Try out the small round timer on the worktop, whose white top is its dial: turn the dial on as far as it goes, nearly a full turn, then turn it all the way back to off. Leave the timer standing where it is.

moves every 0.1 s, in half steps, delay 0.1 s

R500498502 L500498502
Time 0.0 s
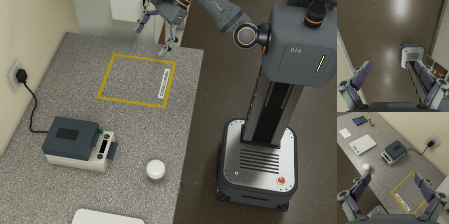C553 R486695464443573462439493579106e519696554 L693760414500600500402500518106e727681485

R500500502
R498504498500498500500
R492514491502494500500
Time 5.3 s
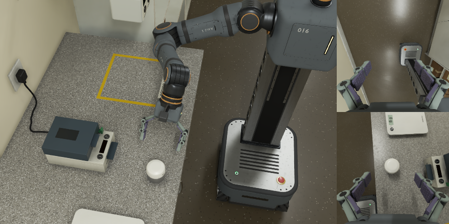C553 R495755415478584450405494531106e501734520 L693735414500600500402500518106e727656485

Re502454514 L502440502e496442499
Re504460512 L502444502e498444498
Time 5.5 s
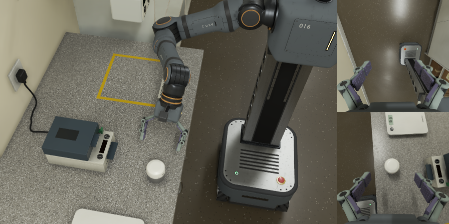C553 R495755415478584450405494531106e501730521 L693730414500600500402500518106e726652485

Re506464509 L502446502e497446496
Re509470507 L502450502e499446496
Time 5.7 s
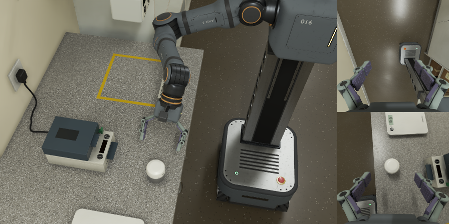C553 R495755415478584450405494530106e501728522 L693726414500600500402500518106e726649485

Re511472506 L502454502e501448494
Re511478504 L501458504e501454494
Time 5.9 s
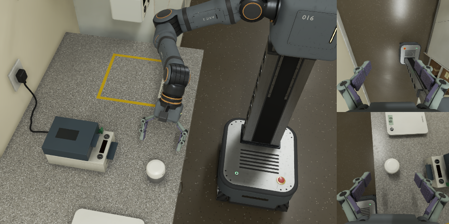C553 R495755414479584450405494530106e502724523 L693722413500600500402500518106e727643485

R501496504e511484502 L501464504e499460496
Re508490501 L501470504e498468498
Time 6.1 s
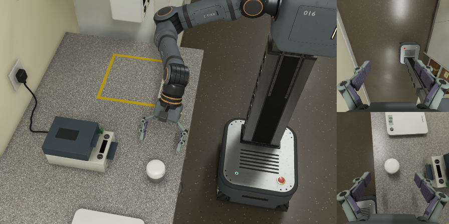C553 R495755415478584450405494531106e503722523 L693719414500600500402500518106e727640485

L502476502e498474498
L502480502e498480498
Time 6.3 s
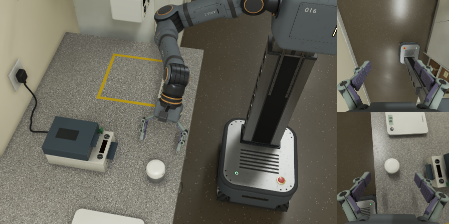C553 R495755415478584450405494531106e503721523 L693717414500600500402500518106e727639485

hold
hold
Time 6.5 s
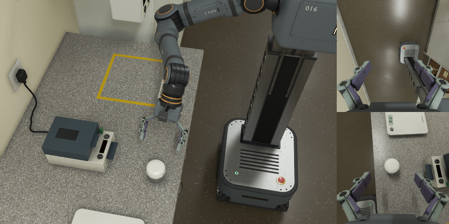C553 R495755415478584450405494531106e503721523 L693716414500600500402500518106e727637485

hold
hold
R497506496507506493460
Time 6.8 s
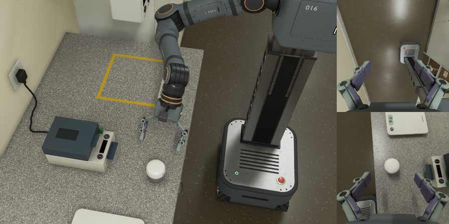C553 R495755415478584450405494531106e503720524 L693715414500600500402500518106e727637485

R492518489514514486460
R490534479524524476460
